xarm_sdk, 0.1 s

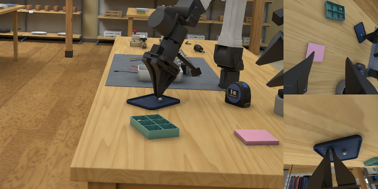R 335 -164 19, 46 23 -86, -48 88 -2, 9. L 196 193 158, 47 -40 -79, -8 -91 42, 75. Camera 669 1071 341, -22 -94 -25, -98 21 5
right.set_servo_cartesian([334.6, -163.6, 18.5, -178.5, 31.0, -150.6])
right.set_gripper_position(97)
left.set_servo_cartesian([196.4, 192.7, 158.3, 152.2, -27.3, 8.4])
left.set_gripper_position(850)

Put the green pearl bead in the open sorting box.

right.set_servo_cartesian([334.6, -163.6, 18.5, -178.4, 31.1, -150.4])
right.set_gripper_position(33)
